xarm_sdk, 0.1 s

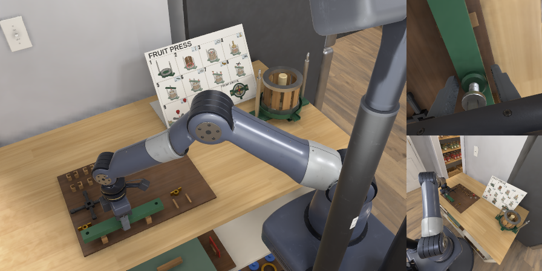R 412 490 52, 0 0 -100, -100 1 0, 50. Base. Camera -342 578 1041, 66 -32 -68, -48 -88 -4
arm.set_servo_cartesian([411.9, 489.6, 51.9, -179.8, 0.1, -90.6])
arm.set_gripper_position(387)
base.move(0.0, 0.0, 0.0)

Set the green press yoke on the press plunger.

arm.set_servo_cartesian([412.4, 490.5, 51.9, -179.3, 0.1, -90.6])
arm.set_gripper_position(170)
